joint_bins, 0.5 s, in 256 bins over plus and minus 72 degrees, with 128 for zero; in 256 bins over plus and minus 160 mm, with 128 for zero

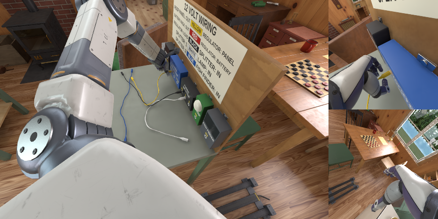R joints 10 117 23 86 115 -85 7, 429 -489 559, 0 0 -100, 100 0 0, 96, tips 15 -12 123, 21 106 124, 4 106 125, -13 107 122, -28 104 102. L joints -65 136 7 78 52 -16 138, 635 529 79, 27 -20 -94, -57 -82 1, 13, tips 18 -27 107, 17 -67 108, 7 -43 73, -10 -40 64, -21 -39 58. Torso joints 712. Base. Head 44 52. Camera 105 52 616, 44 43 -79, 69 -72 0

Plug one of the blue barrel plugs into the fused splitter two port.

128 128 128 128 128 128 128 255 128 128 128 128 128 128 128 128 128 128 128 128 128 128 128 153 116 113 144 125 127 119 35 128 128 128 128 128 128 128 128 128 128 128 128 128 128 128 128 128 128 128 128 128
